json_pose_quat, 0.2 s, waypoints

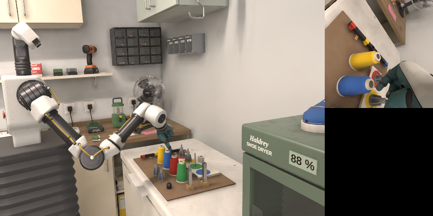R 558 -300 116, 39 -16 -91, 37 93 0, 20, tips 15 22 125, 15 72 126, 6 43 74, -10 40 66, -21 39 59. Base. Camera -88 -1364 545, 49 85 -19, 86 -51 -4
{"arm": {"position": [0.558, -0.300, 0.116], "rotation": [0.210, 0.182, 0.960, -0.042], "gripper": 0.020, "thumb": [0.015, 0.022, 0.125], "index": [0.015, 0.072, 0.126], "middle": [0.006, 0.043, 0.074], "ring": [-0.010, 0.040, 0.066], "little": [-0.021, 0.039, 0.059]}, "base": [0.000, 0.000, 0.000]}

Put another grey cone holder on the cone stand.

{"arm": {"position": [0.481, -0.306, 0.099], "rotation": [0.204, 0.194, 0.959, -0.042], "middle": [0.006, 0.043, 0.073], "ring": [-0.010, 0.040, 0.065]}, "base": [0.000, 0.001, 0.000]}
